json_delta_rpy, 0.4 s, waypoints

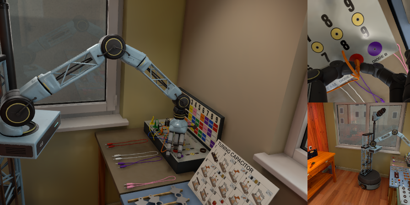R 819 219 864, 1 -10 -100, -25 -96 9, 6, tips 0 -18 157, 30 106 171, 0 12 159, -30 106 171. Base. Camera 608 -1118 1631, 4 93 -35, 100 -2 8

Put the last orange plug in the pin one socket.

{"arm": {"position": {"x": -0.9, "y": -0.7, "z": 22.1}, "rotation": {"roll": -0.7, "pitch": -1.1, "yaw": 0.0}, "grip": 0.00, "thumb": {"thumb_x": 0.0, "thumb_y": 12.0, "thumb_z": -7.4}, "index": {"index_x": 0.0, "index_y": -8.0, "index_z": 5.0}, "middle": {"middle_x": 0.0, "middle_y": -17.6, "middle_z": -11.0}, "ring": {"ring_x": 0.0, "ring_y": -8.0, "ring_z": 5.0}}}
